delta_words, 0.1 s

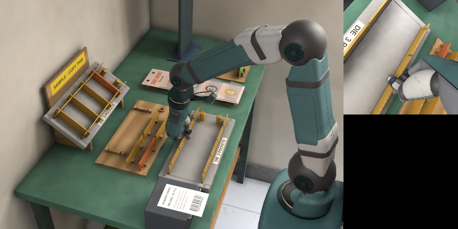R 29 882 1018, 21 78 59, -48 60 -64, 0, tips 42 57 114, 21 48 122, 5 40 110. Camera 926, 0 63 78, 100 0 0

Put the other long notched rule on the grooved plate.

R left 1 up 13 away 1 tipaway 0t503501499i500498500m500501500
